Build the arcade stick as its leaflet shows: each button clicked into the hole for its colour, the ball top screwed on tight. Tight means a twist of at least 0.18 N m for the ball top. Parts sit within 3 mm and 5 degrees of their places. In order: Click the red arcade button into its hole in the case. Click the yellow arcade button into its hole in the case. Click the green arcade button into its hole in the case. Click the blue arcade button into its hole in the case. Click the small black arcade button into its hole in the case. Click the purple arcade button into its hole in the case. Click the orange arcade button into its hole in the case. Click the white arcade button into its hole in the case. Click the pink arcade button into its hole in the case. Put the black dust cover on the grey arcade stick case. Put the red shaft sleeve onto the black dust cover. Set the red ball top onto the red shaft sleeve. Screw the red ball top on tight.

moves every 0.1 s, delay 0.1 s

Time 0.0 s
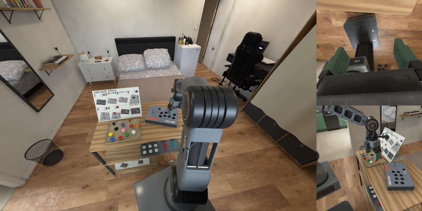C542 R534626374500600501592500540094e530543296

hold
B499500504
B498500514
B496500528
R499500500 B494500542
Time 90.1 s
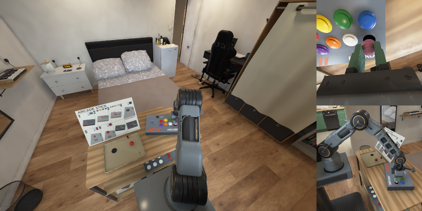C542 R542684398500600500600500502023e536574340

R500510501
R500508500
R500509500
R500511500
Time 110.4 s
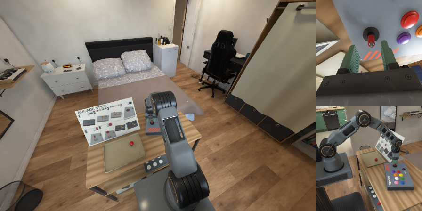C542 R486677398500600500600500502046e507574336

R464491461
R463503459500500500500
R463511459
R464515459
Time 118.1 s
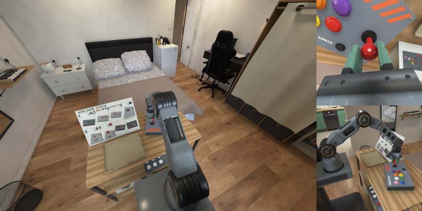C542 R490679403500600500425500434033e510578339

R499502501500513500500
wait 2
R499502502501500500510
R499502502501500500509
hold
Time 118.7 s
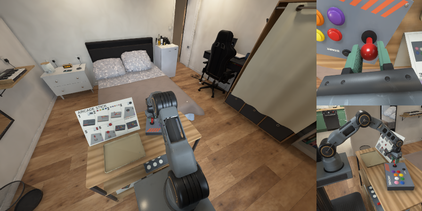C542 R490679403500600500413500451033e510578340

hold
hold
R500499500500500500500
R500500500500496500500
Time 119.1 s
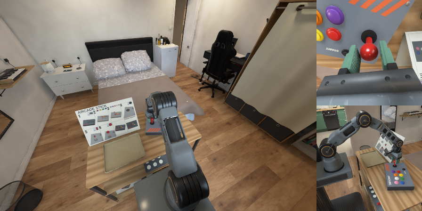C542 R490680403500600500413500451042e509578339

R500500500500477500500
R500500499500456500500
R500500499500445500500
R500500500500443501500
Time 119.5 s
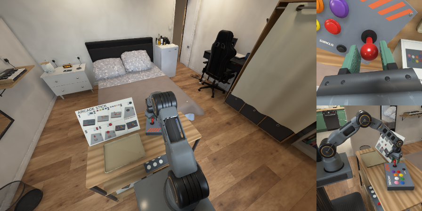C542 R490680403500600500441500419042e509578339

R500500500499442501500
R501500500500443500500
R500500500500442500500
R500500500500442501500
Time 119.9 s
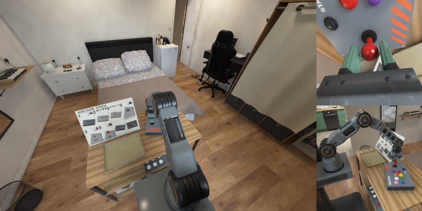C542 R490680403500600500509500400042e509578339

R500500500499442501500
R501500500500443500500
R500500500500442500500
R500500500500442501500
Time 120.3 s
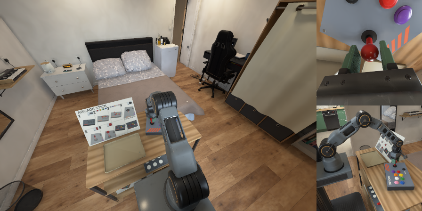C542 R490680403500600500586500449042e509578339

R500501500500443501500
R500500500500443500500
R500500500500443500500
R500500500500442500500
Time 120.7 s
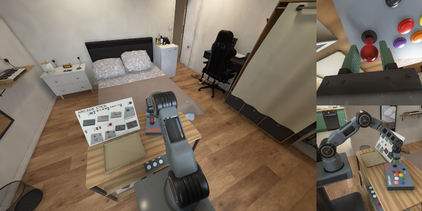C542 R490680403500600500596500529042e509578339

R500500500500442500500
R500500500499442500500
R500500500499442500500
R500500500500442501500
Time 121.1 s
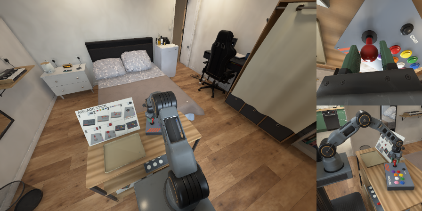C542 R490680403500600500551500586042e509578339

R500500500500442501500
R500500500500443501500
R500500500500443500500
R500500500500442500500
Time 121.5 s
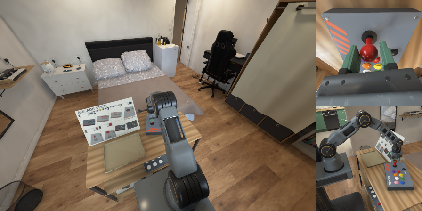C542 R490680403500600500471500596042e509578339

R500500499500442501500
R500500500500442501500
R501500500500442501500
R500500500500447500500
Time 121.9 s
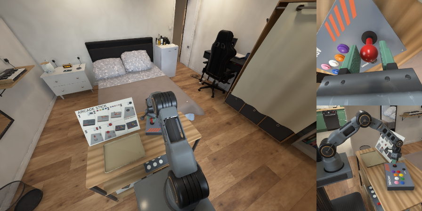C542 R490680402500600500409500542042e510578339

R500500500500466500500
R500500500
R500500500500498500500
hold
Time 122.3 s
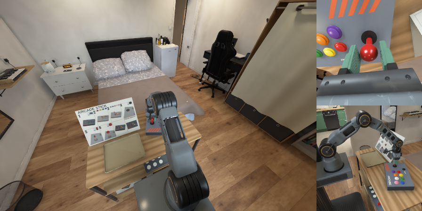C542 R490680403500600500400500492042e510578339

R500500500500500500460
R500500500500500500460
R500500500500500500460
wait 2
R500500500500500500464
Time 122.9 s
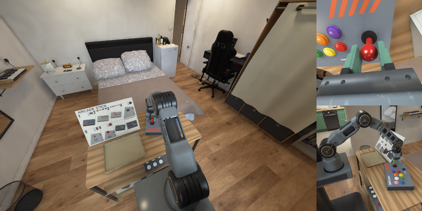C542 R490680403500600500400500492033e509578339

hold
hold
R500500500500504500500
R500500500500523500500
R500500500500545500500
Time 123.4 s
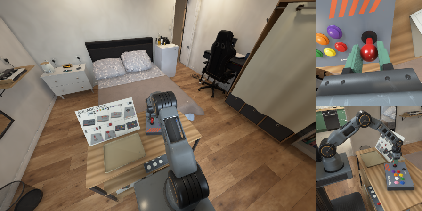C542 R490680403500600500400500498032e509578339

R500500500500556500500
R500500500500557499500
R500500500500557499500
R500500500500557499500
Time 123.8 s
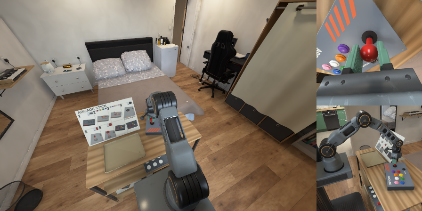C542 R490680403500600500428500569032e510578339

R500500500500558499500
R500500500500558499500
R500500500500558499500
R500500500500558499500
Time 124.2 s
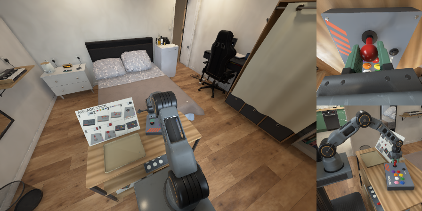C542 R490680403500600500503500600032e510578339

R500500500500558500500
R499500500500558500500
R500499500500558499500
R500499500500558499500
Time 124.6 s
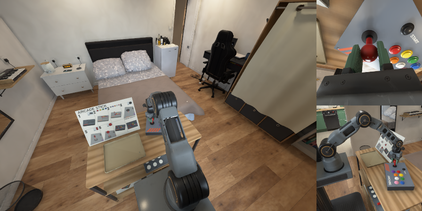C542 R490680402500600500569500573032e510578339

R500499500500558499500
R500499500500558499500
R500499500500557499500
R500499500500558499500
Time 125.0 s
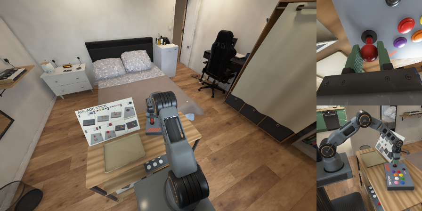C542 R490680402499600500599501487032e510578339

R500499500500558499500
R500499500500558498500
R500499500499557498500
R500499500499557499500
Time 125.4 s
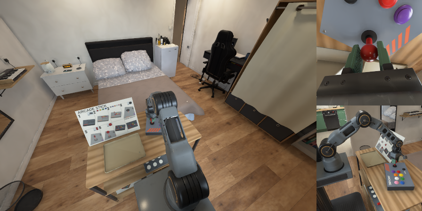C542 R490680402499600501565501424032e510578339

R500499500499558499500
R500499500500558499500
R500499500500558500500
R500499500500557500500
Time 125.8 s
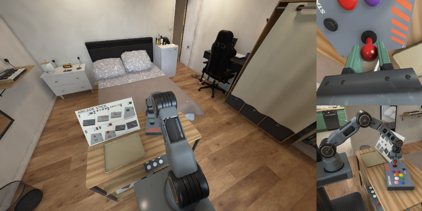C542 R490680402500600500478500403032e510578339

R500499500500558500500
R500499500500554500500
R500499500500535499500
R500499500500514499500
